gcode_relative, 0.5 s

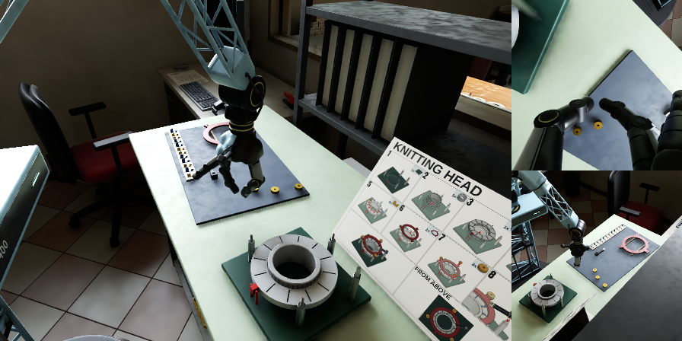R 628 160 94, -5 -1 -100, -70 71 3, 8, tips 0 -17 176, 30 125 157, 0 14 178, -30 125 157. Base. Camera 476 -516 632, 23 79 -57, 96 -28 0

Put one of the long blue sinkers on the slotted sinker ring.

G91 G1 X-64.5 Y119.1 Z-10.4 A-0.1 B2.4 C-20.0 S8.8
